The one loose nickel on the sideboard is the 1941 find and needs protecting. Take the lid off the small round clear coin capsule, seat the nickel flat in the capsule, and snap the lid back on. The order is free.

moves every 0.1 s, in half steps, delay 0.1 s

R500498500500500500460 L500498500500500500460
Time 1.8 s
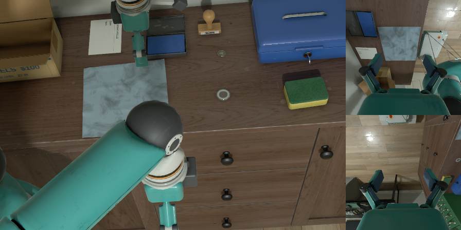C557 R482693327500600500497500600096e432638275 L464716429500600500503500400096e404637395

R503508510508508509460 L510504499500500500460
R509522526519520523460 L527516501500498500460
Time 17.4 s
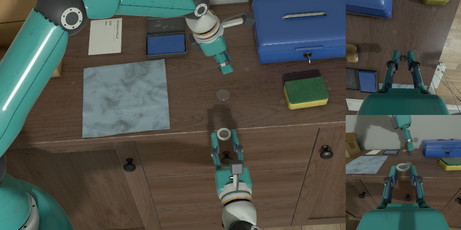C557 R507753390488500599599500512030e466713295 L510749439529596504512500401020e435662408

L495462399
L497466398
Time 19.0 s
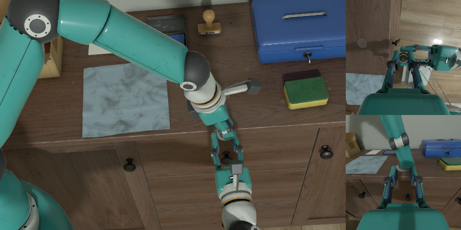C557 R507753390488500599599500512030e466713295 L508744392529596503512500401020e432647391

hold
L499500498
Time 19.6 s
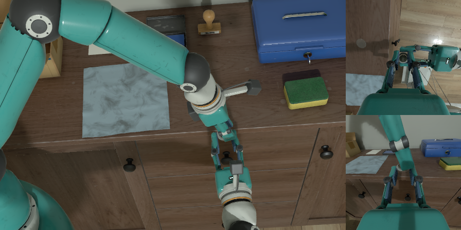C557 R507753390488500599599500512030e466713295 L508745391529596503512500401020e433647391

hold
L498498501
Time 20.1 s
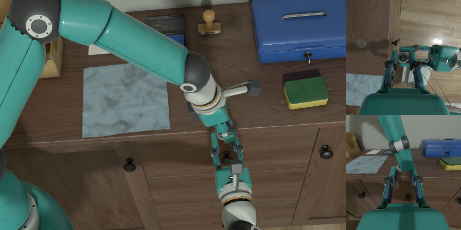C557 R507753390488501599599500512030e466713295 L508745391529596503512500401027e433647391

hold
L496498501
L494498502502500499488
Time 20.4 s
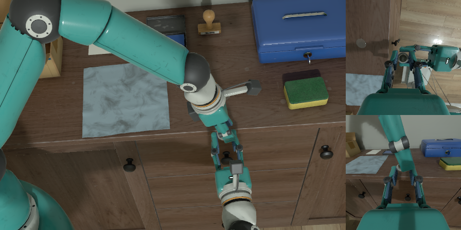C557 R507753390488500599599500512030e466713295 L508745391529596503512500401027e433647391

hold
hold
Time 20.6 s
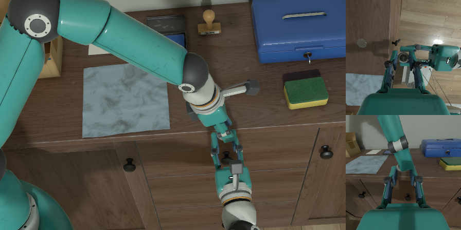C557 R507753390488500599599500512030e466713295 L508745392529595504512500401027e432647391

hold
hold
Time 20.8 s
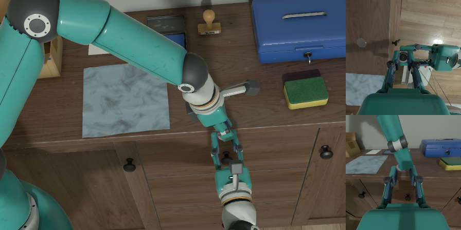C557 R507753390488501599599500512030e466713295 L508745391529596504512500401019e432647391

hold
L498498501500500500510
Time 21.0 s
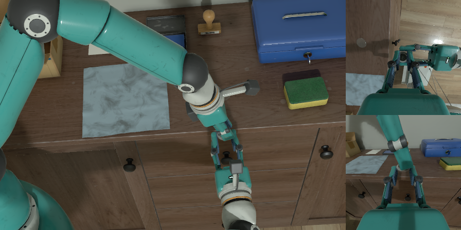C557 R507754390488501599599500512030e466713295 L508745391529596504512500401016e432647391

hold
hold
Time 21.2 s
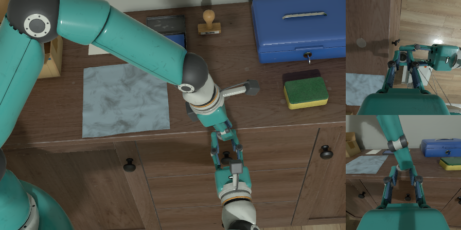C557 R507753390488501599599500512030e466713295 L508745391529596503512500401018e432647391

hold
hold
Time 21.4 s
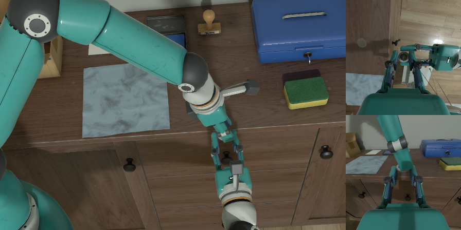C557 R507753390488500599599500512030e466713295 L508745392529596504512500401026e432647391

hold
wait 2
L498482510500500500519
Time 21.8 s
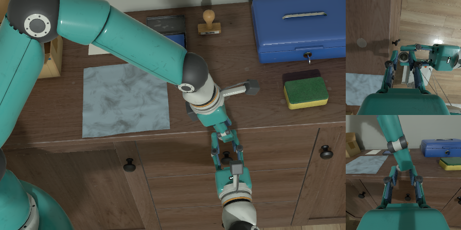C557 R507753390488500599599500512030e466713295 L508745392529596504512500401026e432647391

L499468524
L500472550500500506500
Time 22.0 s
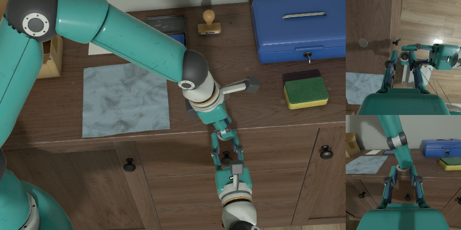C557 R507753390488500599599500512030e466713295 L508743393529596504512500401027e432646391

L500488574498500513500
L500508587497500515500
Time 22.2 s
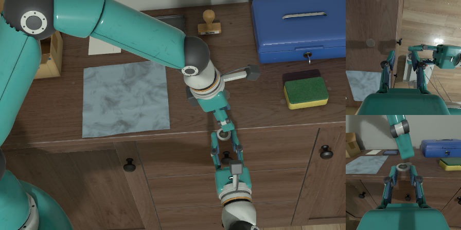C557 R507753390488500599599500512030e466713295 L508740400526596503512500401045e431646392

L500524589499500517500
L499540582499500517500
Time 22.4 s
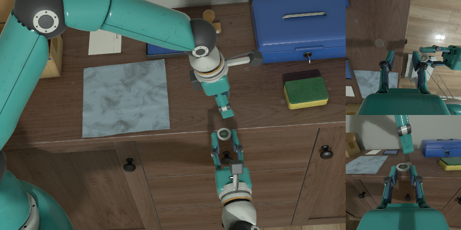C557 R507753390488500599599500512030e466713295 L508742410520598502512500401045e433650395

L498552575499500514500
L499558569499500514500
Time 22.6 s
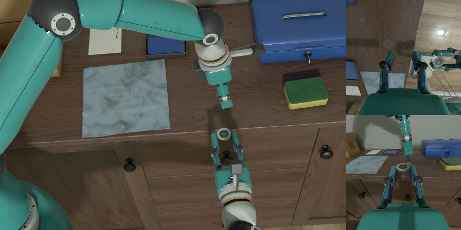C557 R507753390488500599599500512030e466713295 L508747418514599501512499401045e437656399

L498558562500500516500
L498550544499500514500
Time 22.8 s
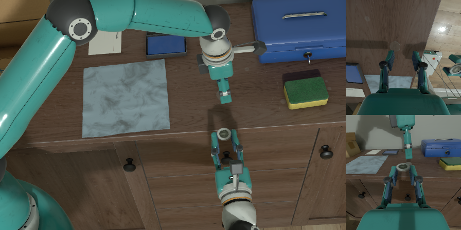C557 R507753390488500599599500512030e466713295 L508754426508600500512499401045e441663403

L499538527500500513500
L499522511
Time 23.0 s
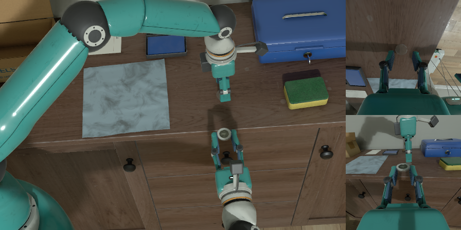C557 R507753390488500599599500512030e466713295 L508760430502600499512499401045e445671405

L500510503501500502500
hold
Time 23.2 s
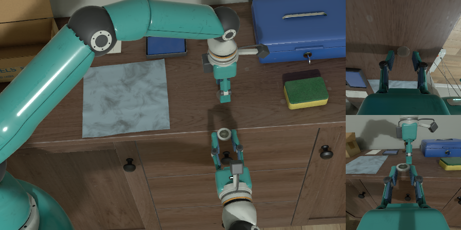C557 R507753390488500599599500512030e466713295 L508762431500600500512500401045e447675405

hold
hold
L499506498
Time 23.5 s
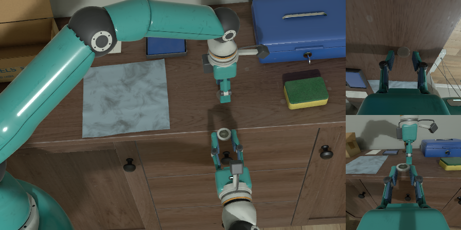C557 R507753390488500599599500512030e466713295 L508763431500600500512500401045e447675405

L499516498
L497516500
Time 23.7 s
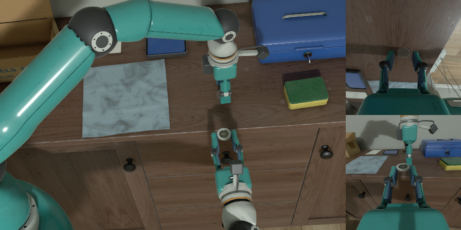C557 R507753390488500599599500512030e466713295 L508764431500600500512500401045e447676405

L497510500
hold
